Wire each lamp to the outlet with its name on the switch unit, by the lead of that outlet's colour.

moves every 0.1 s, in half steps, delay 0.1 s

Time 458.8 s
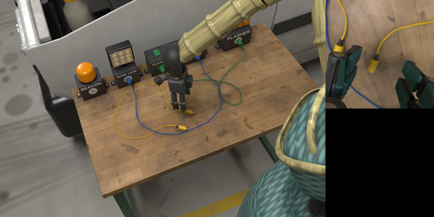C555 R495768445505600499523499597064e587637447

R501506496
hold
hold
R500504500500500500468
R498522498500504500500
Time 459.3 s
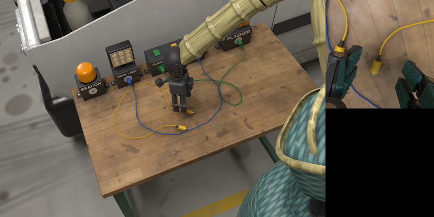C555 R495769444505600499524500597064e587638447

R499540496500506500500
R499546496500506500500
R498542498
R500532498
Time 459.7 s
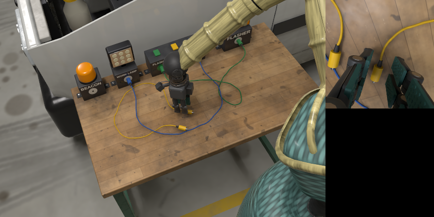C555 R495777444505600499528500596032e583641448

R500522500e484506499
R500510500
hold
hold
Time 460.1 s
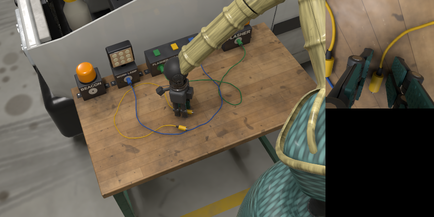C555 R495782444505600499528500596032e579642449

R500500500
hold
hold
R500498500500500500468
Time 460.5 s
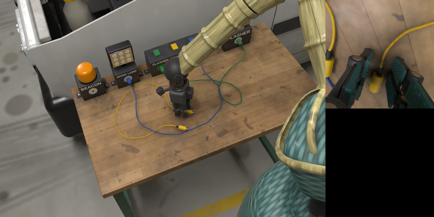C555 R495782444505600499528500596032e579642449

hold
hold
hold
hold
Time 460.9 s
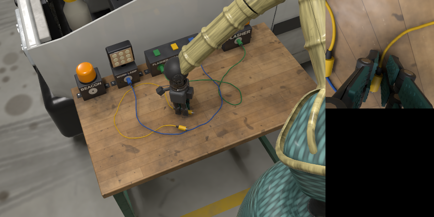C555 R495782444505600499528500596015e579642449

hold
R500488500
R500466500500496500500
R500450502500486508500
R501446506502468523500
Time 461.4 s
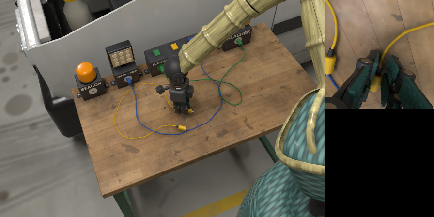C555 R495779444505600499527500596015e581641448

R500450510505458538500
R502456513508456546500
R501464514511454549500
R501468518517454550500
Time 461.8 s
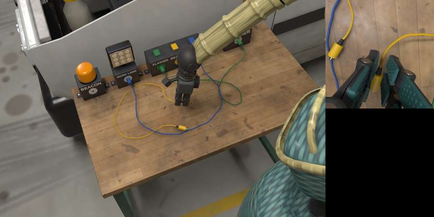C555 R495768446480598501499499600015e603641452

R504472523522454547500
R505474525527454542500
R507480530533452533500e578532508
R508486534539450521500e558528505
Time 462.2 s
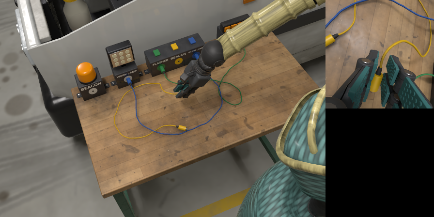C555 R496761451447585503468477592015e627649455

R509492538543450510500e542524506
R511496541544450502500e528518505
R511504539542450494500e513510505
R511510539542450483500e497506504
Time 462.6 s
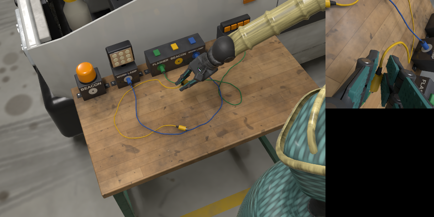C555 R498759459438578506441448562015e637654457

R509512536538454472500e480504507
R508516534531454463500e462498507
R506518532524454458500
R505522527521456453500
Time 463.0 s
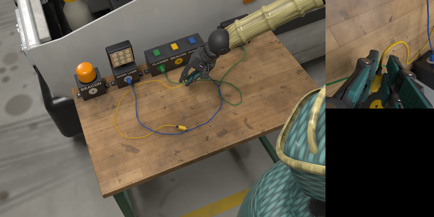C555 R501762467451587508416451522015e634655458

R503524527515456452500
R503528527509456453500
R500530531506456456500
R497530536504458466500
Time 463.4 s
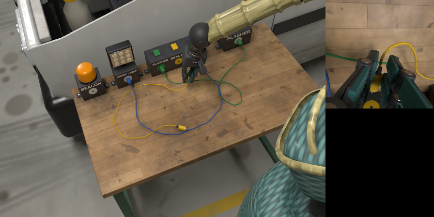C555 R502767474482598506403482486015e618655461

R493526539502468478500
R488520543
R484512542
R486504534502500500500
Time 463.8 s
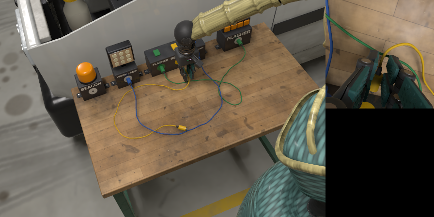C555 R500773482498600505407500464015e607660464

R492500519
R497498507
hold
hold
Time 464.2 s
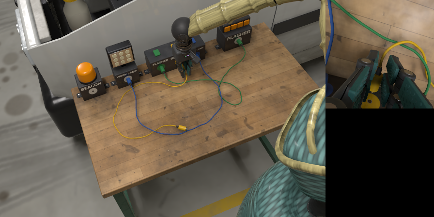C555 R498774487498600505407500464015e605662465

hold
R500498500
R497498504
R494498509
R494498509
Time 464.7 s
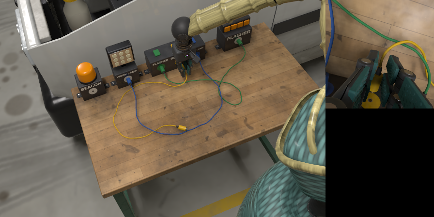C555 R498773488498600505407500464015e604662465

R494498509
R496498509
R496500509
R496500509
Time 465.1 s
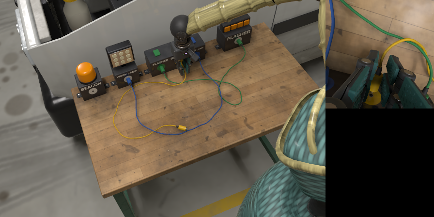C555 R497773490498600505407500464015e604663465

R494500509e492498499
R493500513
R493502517
R493500515
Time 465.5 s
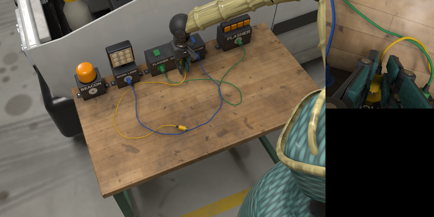C555 R497773492498600505407500464015e602663465

R492500519
R492502523
R498502502500500500500
R500500500504500501500
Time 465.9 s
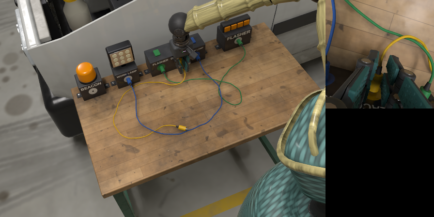C555 R496773492499600503407500464016e602664466

hold
hold
hold
hold
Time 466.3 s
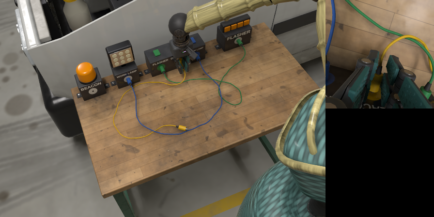C555 R496773492499600504407500464015e602663465

hold
R500500498
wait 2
R500498500
R497498504
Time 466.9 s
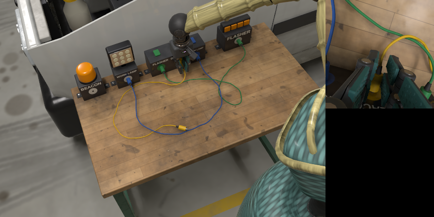C555 R496773492499600505407500464015e602663465

R496500509
R493500513502500502500
R493500517
R492500523
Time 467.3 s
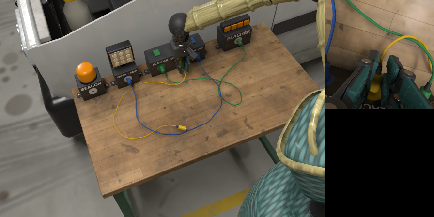C555 R496773492499600504407500464015e602664466

R489500526
R488500530
R500502500502500500500
R501500496504500501500
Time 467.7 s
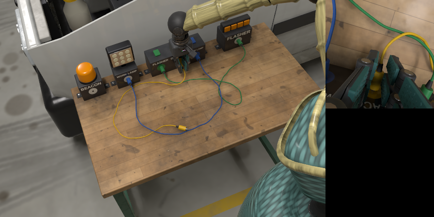C555 R496773493499600502407500464016e601665466

hold
hold
hold
hold
R501496496504500503500
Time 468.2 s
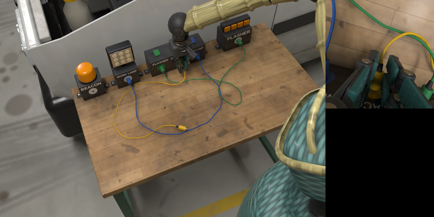C555 R496774493499600504407500464015e602664466

R501496494
hold
hold
R500494498494500497500
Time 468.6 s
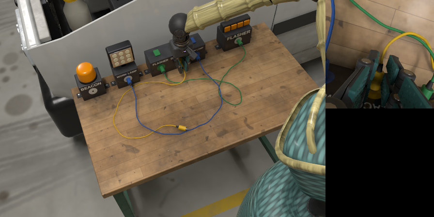C555 R496774493498600505407500464015e602664466

R498494502489500496500
R497494504489500496500
R497494504489500496500
R497494504489500496500
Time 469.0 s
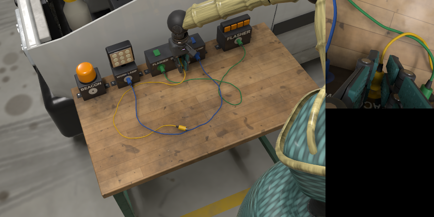C555 R496773493500600498407500464015e601666467

R497494504491500496500
hold
hold
hold
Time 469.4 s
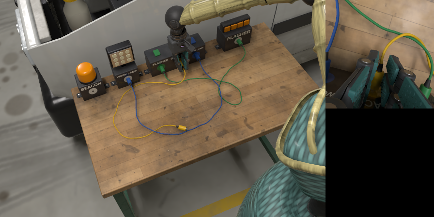C555 R496772493503600491407500464015e600669468

R497498506
R496498509
R493498513502500500500
R493498517
